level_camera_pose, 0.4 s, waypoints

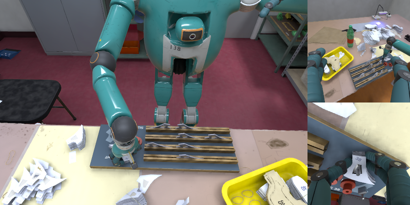R -112 675 336, -11 98 14, -87 -3 -49, 25, tips 0 -21 146, 12 21 147, -12 22 147. L 340 220 461, -45 50 -74, -87 -7 48, 126, tips 0 75 145, 12 -74 147, -12 -74 147. Base. Camera 716, -1 74 67, 100 1 0
R472669334489598514413497451025t500500500i500500500m500500500 L585555365455550426413493548126t500500500i500500500m500500500 B500500500

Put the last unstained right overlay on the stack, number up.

R472669334489598514413497451031t500497500i500503500m500503500
